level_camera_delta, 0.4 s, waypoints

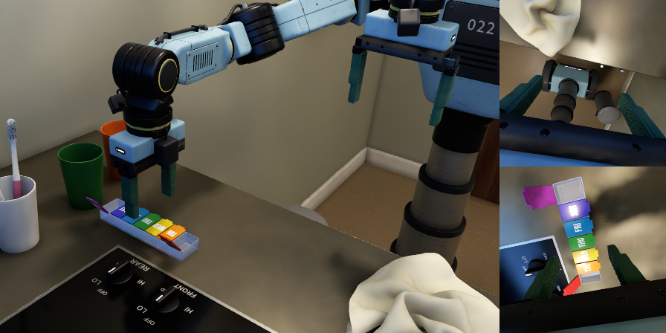R -129 439 666, -1 100 -1, 55 1 84, 71. L 222 260 669, 0 100 0, -83 0 56, 110. Camera 1412, 3 49 87, 100 -6 0

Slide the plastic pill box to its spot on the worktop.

R498548504500500500485 L500500500
